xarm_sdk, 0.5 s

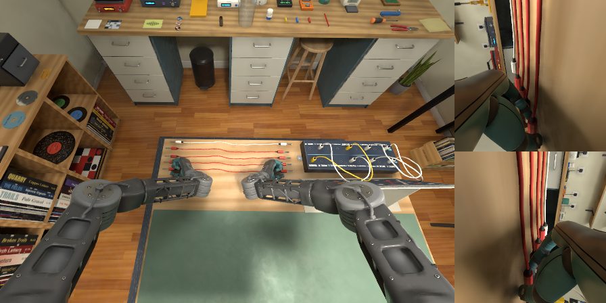R 500 -255 10, -1 -84 -54, 100 -2 1, 11, tips 14 28 124, 15 65 125, 7 44 74, -10 40 66. L 512 255 10, 1 85 -53, -100 1 0, 11, tips 14 -28 124, 15 -65 125, 7 -44 74, -10 -40 66. Base. Head 0 65. Camera 221 0 838, 42 0 -91, 0 -100 0
right.set_servo_cartesian([499.7, -254.6, 10.1, 179.3, 57.6, 88.4])
right.set_gripper_position(97)
right.move_thumb(14.2, 28.5, 124.0)
right.move_index(15.1, 65.4, 124.8)
right.move_middle(6.6, 43.6, 74.2)
right.move_ring(-9.8, 40.4, 66.1)
left.set_servo_cartesian([511.7, 255.3, 10.1, -179.7, 58.0, -90.2])
left.set_gripper_position(97)
left.move_thumb(14.2, -28.1, 124.1)
left.move_index(15.0, -64.5, 125.2)
left.move_middle(6.6, -43.5, 74.0)
left.move_ring(-9.8, -39.9, 65.9)
base.move(0.0, 0.0, 0.0)
head.move(-0.1, 65.1)

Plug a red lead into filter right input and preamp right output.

right.set_servo_cartesian([499.1, -257.6, 8.2, 179.4, 57.6, 88.5])
right.set_gripper_position(0)
right.move_thumb(16.9, 48.1, 118.6)
right.move_index(18.1, 47.2, 119.9)
right.move_middle(6.7, 43.6, 69.0)
right.move_ring(-9.8, 40.4, 61.0)
left.set_servo_cartesian([510.7, 257.2, 9.0, -180.2, 57.8, -90.6])
left.set_gripper_position(13)
left.move_thumb(15.4, -34.3, 124.1)
left.move_index(16.2, -56.9, 125.6)
left.move_middle(6.5, -43.6, 74.2)
left.move_ring(-9.8, -39.8, 65.9)
base.move(0.0, -0.1, 0.0)
head.move(0.1, 65.0)
